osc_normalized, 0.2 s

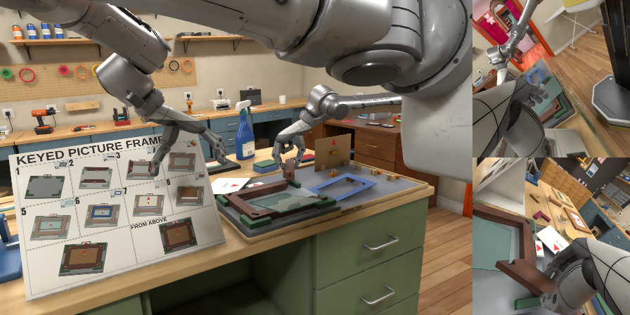R 615 -30 958, 1 0 -100, 60 80 1, 24, tips 15 30 134, 26 70 135, 6 70 135, -11 46 60. L 447 365 1068, 0 0 -100, 5 100 0, 104, tips 7 24 126, 25 -126 126, 7 -127 126, -11 -127 123. Base. Camera -189 577 1266, 86 -44 -26, -47 -88 -7

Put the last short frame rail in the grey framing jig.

[-0.123, 0.012, 0.015, -0.016, -0.002, 0.219, 0.83, 0.000, 0.000, 0.000, 0.000, 0.000, 0.000, 0.000, 0.000, 0.000, 0.000, 0.000, 0.000, 0.000, 0.000, 0.000, 0.000, 0.000, 0.000, -0.99, 0.000, 0.000, 0.000, 0.000, 0.000, 0.000, 0.000, 0.000, 0.000, 0.000, 0.000, 0.000, 0.000, 0.000, 0.000]
